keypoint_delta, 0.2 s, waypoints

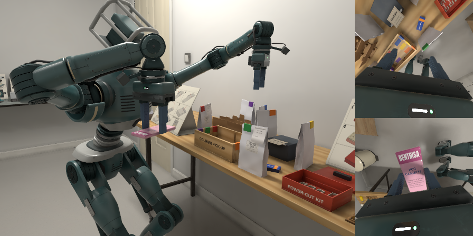R -63 180 679, 0 100 0, -77 0 64, 53. L 320 106 1028, 0 100 0, -48 0 -88, 83. Base. Camera 435, 0 22 97, 100 0 0

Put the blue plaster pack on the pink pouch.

R500500500497500503504500497 L500500500500500500500500500 B498503476
